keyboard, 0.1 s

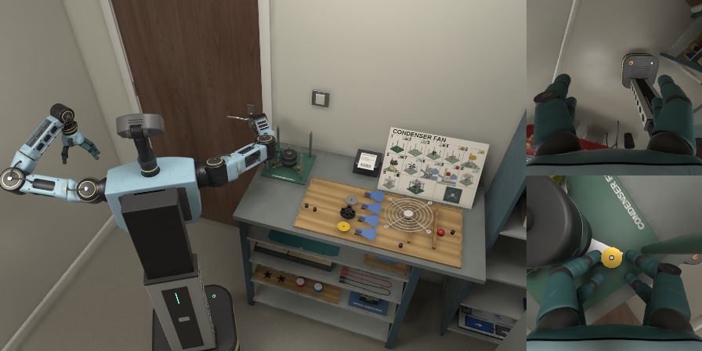R -4 1420 1609, 24 91 -35, -82 0 -58, 30, tips 18 -24 131, 19 22 131, -19 23 131, -19 -22 131. L -817 1142 1360, 0 100 0, 98 0 18, 112, tips 19 66 131, 19 -66 131, -19 -66 131, -19 66 131. Base. Camera 1457, -2 69 73, 100 4 0

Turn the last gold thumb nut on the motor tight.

R> a6 w3 x3
